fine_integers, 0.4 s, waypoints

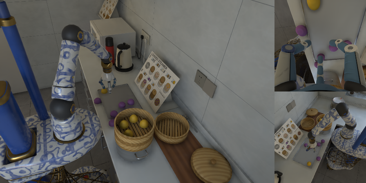R 361 332 137, 1 5 -100, 81 -59 -2, 58, tips 0 -37 147, 32 18 147, -32 19 147. Base. Camera 121 -741 968, 31 72 -62, 93 -37 3
36091,33229,13665,-27717,-14002,-494,5784,0,-3650,14690,3207,1849,14690,-3227,1858,14676,0,0,0

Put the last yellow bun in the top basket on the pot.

35077,45693,7013,-27587,-15124,-119,5796,0,-3657,14687,3211,1861,14684,-3231,1868,14669,13,-5,3
